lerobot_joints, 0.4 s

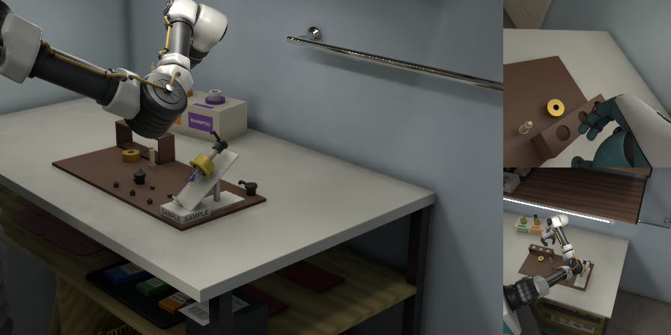R joints 31 55 91 88 -100 -60, 459 -434 922, 2 -5 -100, 33 94 -4, 28, tips 15 25 124, 24 68 125, 7 68 126, -10 41 66, -21 39 60. Torso joints 298. Base. Camera -1348 -713 1469, 93 5 -35, 5 -100 0
{"j1.pos": 30.7, "j2.pos": 55.0, "j3.pos": 91.3, "j4.pos": 87.5, "j5.pos": -100.4, "j6.pos": -59.6, "grip.pos": 30, "thumb_x.pos": 14.8, "thumb_y.pos": 24.8, "thumb_z.pos": 124.2, "index_x.pos": 24.1, "index_y.pos": 68.4, "index_z.pos": 125.4, "middle_x.pos": 6.7, "middle_y.pos": 68.0, "middle_z.pos": 125.6, "ring_x.pos": -9.8, "ring_y.pos": 40.7, "ring_z.pos": 66.3, "little_x.pos": -21.0, "little_y.pos": 39.3, "little_z.pos": 59.9, "t1.pos": 297.9, "forward.pos": 0.0, "left.pos": 0.0, "turn_left.pos": 0.0}

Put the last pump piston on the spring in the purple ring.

{"j1.pos": 24.7, "j2.pos": 57.7, "j3.pos": 94.9, "j4.pos": 96.7, "j5.pos": -104.6, "j6.pos": -71.2, "grip.pos": 30, "thumb_x.pos": 14.9, "thumb_y.pos": 24.9, "thumb_z.pos": 124.2, "index_x.pos": 24.1, "index_y.pos": 68.5, "index_z.pos": 125.4, "middle_x.pos": 6.7, "middle_y.pos": 68.0, "middle_z.pos": 125.7, "ring_x.pos": -9.8, "ring_y.pos": 40.7, "ring_z.pos": 66.3, "little_x.pos": -21.7, "little_y.pos": 39.5, "little_z.pos": 59.5, "t1.pos": 297.8, "forward.pos": -0.1, "left.pos": 0.0, "turn_left.pos": 0.0}
